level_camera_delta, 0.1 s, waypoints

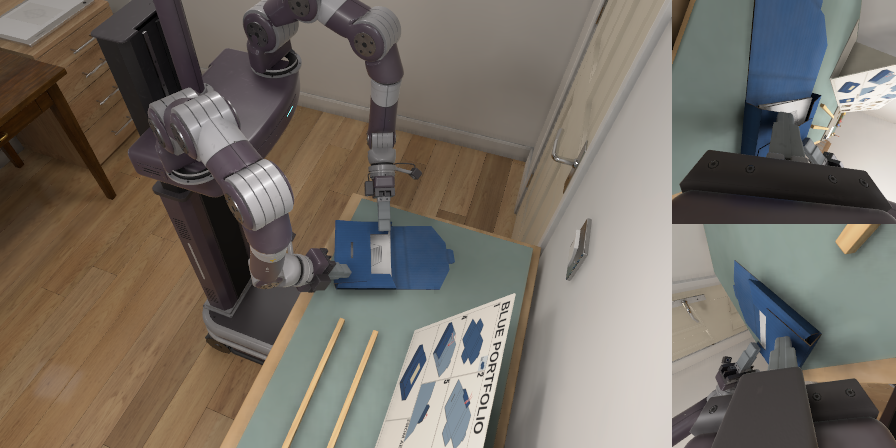R -4 958 615, 70 61 37, -54 79 -29, 0. L 100 960 747, 2 62 -79, 2 -79 -62, 0. Base. Camera 1012, -2 79 62, 100 2 0

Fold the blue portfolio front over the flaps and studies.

R500501499499500500500 L561496481500500500500 B500501499
